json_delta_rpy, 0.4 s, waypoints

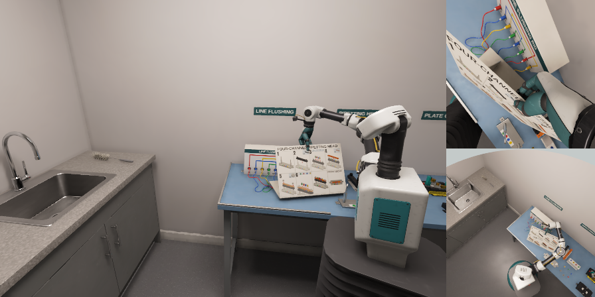R 351 -505 266, -42 46 -78, 56 -55 -63, 0, tips 16 39 124, 23 52 125, 6 50 126, -12 48 120, -27 48 109. Base. Camera 188 870 746, 44 -83 -34, -88 -47 0

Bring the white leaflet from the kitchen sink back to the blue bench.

{"arm": {"position": {"x": -0.6, "y": 0.0, "z": -3.7}, "rotation": {"roll": 0.0, "pitch": 0.1, "yaw": 0.1}, "thumb": {"thumb_x": 0.1, "thumb_y": 32.9, "thumb_z": -17.0}, "index": {"index_x": -2.9, "index_y": -16.2, "index_z": -7.9}, "middle": {"middle_x": -0.4, "middle_y": -8.2, "middle_z": -4.1}, "ring": {"ring_x": 1.1, "ring_y": -4.1, "ring_z": -1.7}, "little": {"little_x": -0.3, "little_y": 0.6, "little_z": 0.6}}, "base": {"forward": -0.1, "left": 0.0, "turn_left": 0.0}}
